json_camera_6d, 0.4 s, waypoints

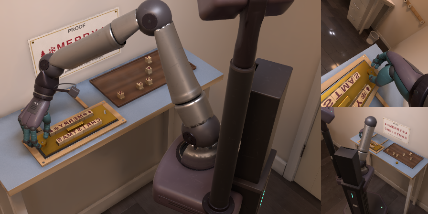R -372 102 1342, -2 75 66, -50 57 -66, 27, tips 14 26 124, 24 68 125, 6 68 125, -10 40 66, -21 39 60. Base. Camera 1013, 2 -75 -66
{"arm": {"position": [-0.372, 0.102, 1.342], "rotation": [0.868, 0.343, -0.360, -0.497, 0.568, -0.657], "gripper": 0.027, "thumb": [0.014, 0.026, 0.124], "index": [0.024, 0.068, 0.125], "middle": [0.006, 0.068, 0.125], "ring": [-0.010, 0.040, 0.066], "little": [-0.021, 0.039, 0.060]}, "base": [0.000, 0.000, 0.000]}

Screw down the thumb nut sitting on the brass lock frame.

{"arm": {"position": [-0.371, 0.107, 1.348], "rotation": [0.978, -0.126, 0.168, 0.209, 0.651, -0.730], "gripper": 0.027, "thumb": [0.014, 0.026, 0.124], "index": [0.024, 0.067, 0.125], "middle": [0.006, 0.068, 0.125], "ring": [-0.010, 0.040, 0.066], "little": [-0.021, 0.039, 0.059]}, "base": [0.000, 0.000, 0.000]}
